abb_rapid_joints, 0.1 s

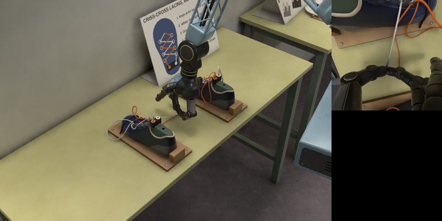R joints 25 59 13 108 -13 10 21, 667 -112 50, 10 13 -99, 88 -47 3, 0, tips 0 -11 158, 30 116 164, 0 6 160, -30 115 165. Torso joints 693. Base. Camera 60 969 1087, 41 -66 -63, -86 -52 -2
MoveAbsJ [25.5,59.2,13.4,108.2,-12.7,10.4,21.3], vmax, fine, tool0;
g_MoveTo 0.0;
Set_thumb [0.0,-11.3,158.0];
Set_index [30.3,115.6,164.4];
Set_middle [0.0,6.5,159.7];
Set_ring [-30.3,114.8,164.5];
Set_torso [693.4];
Set_base [0.0,0.0,0.0];

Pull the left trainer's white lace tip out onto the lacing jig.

MoveAbsJ [17.6,57.5,3.8,113.0,-9.5,3.0,27.6], vmax, fine, tool0;
g_MoveTo 0.5;
Set_thumb [0.0,-8.1,155.9];
Set_index [30.3,116.2,163.9];
Set_middle [0.0,2.2,157.4];
Set_ring [-30.3,116.5,163.3];
